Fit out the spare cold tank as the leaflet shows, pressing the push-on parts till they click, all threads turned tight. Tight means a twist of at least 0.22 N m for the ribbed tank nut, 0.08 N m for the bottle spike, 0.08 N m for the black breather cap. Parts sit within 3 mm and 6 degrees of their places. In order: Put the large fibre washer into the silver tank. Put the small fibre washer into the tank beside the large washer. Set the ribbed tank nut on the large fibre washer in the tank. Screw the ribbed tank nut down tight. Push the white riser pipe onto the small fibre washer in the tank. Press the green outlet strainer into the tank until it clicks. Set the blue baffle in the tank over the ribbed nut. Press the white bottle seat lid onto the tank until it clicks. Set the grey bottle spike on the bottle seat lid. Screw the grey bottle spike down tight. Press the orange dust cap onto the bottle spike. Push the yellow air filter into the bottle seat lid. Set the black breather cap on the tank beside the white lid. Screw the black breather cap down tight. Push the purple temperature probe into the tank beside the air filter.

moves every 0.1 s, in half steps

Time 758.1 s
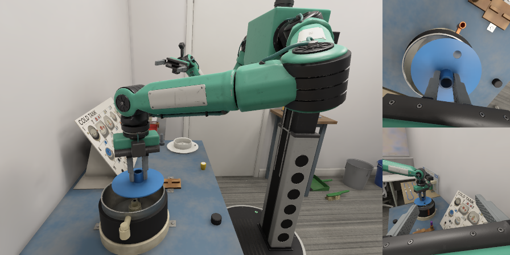C519 R474512497460509409410479537110e556573577 L469584371500600500593500537024e554508341

L488536485
L498534499
L503530503
L502528501e491506506
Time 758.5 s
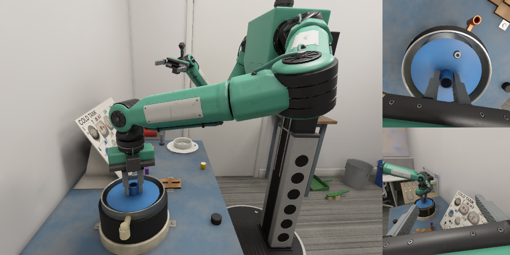C519 R474512497460509409410479537110e556573577 L467592369500600499593500537024e553511343

L502526501
L501526504
L503526503
L502520501
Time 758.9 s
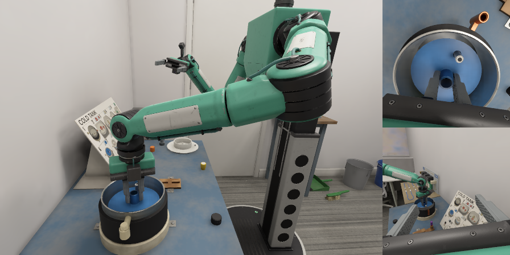C519 R474512497460509409410479537110e556573577 L467598368500600499593500537024e551513344

L502510501
L502502501
hold
hold
L502498501500500500514
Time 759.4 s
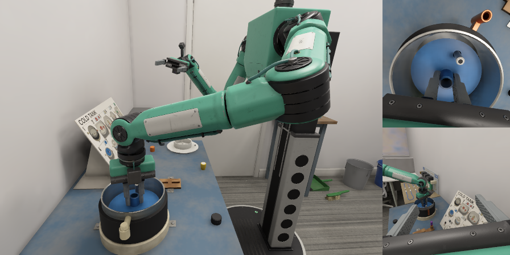C519 R474512497460509409410479537110e556573577 L467600369500600499593501536024e551514344

L502496501
hold
hold
hold
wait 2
